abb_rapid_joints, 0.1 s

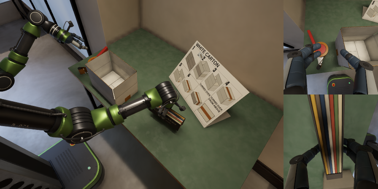R joints 19 27 70 16 -65 151, 658 -389 111, -7 -1 -100, -99 -13 7, 42, tips 0 -29 145, 12 30 147, -12 30 146. L joints 12 -1 124 51 -95 72, 551 200 262, 66 -9 -74, -14 -99 0, 50, tips 0 34 145, 12 -33 146, -12 -33 147. Torso joints 689. Base. Camera 277 -612 855, 39 43 -81, 74 -67 0
T_ROB_R: MoveAbsJ [18.5,27.1,70.2,16.5,-65.0,151.5], vmax, fine, tool0;
T_ROB_R: g_MoveTo 42.0;
T_ROB_R: Set_thumb [0.0,-29.1,144.6];
T_ROB_R: Set_index [11.5,30.0,146.5];
T_ROB_R: Set_middle [-11.5,29.9,146.3];
T_ROB_L: MoveAbsJ [12.1,-1.4,124.3,51.5,-95.1,72.4], vmax, fine, tool0;
T_ROB_L: g_MoveTo 49.8;
T_ROB_L: Set_thumb [0.0,33.9,145.2];
T_ROB_L: Set_index [11.5,-33.1,146.5];
T_ROB_L: Set_middle [-11.5,-32.9,146.6];
Set_torso [688.9];
Set_base [0.0,0.0,0.0];

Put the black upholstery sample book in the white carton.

T_ROB_R: MoveAbsJ [17.9,27.0,71.4,15.8,-65.6,148.6], vmax, fine, tool0;
T_ROB_R: g_MoveTo 27.0;
T_ROB_R: Set_thumb [0.0,-6.5,136.8];
T_ROB_R: Set_index [11.5,10.0,141.4];
T_ROB_R: Set_middle [-11.5,11.0,141.4];
T_ROB_L: MoveAbsJ [12.1,-1.5,124.3,51.5,-95.1,72.4], vmax, fine, tool0;
T_ROB_L: g_MoveTo 49.7;
T_ROB_L: Set_thumb [0.0,34.0,145.2];
T_ROB_L: Set_index [11.5,-33.0,146.2];
T_ROB_L: Set_middle [-11.5,-32.5,146.1];
Set_base [0.0,0.1,0.0];
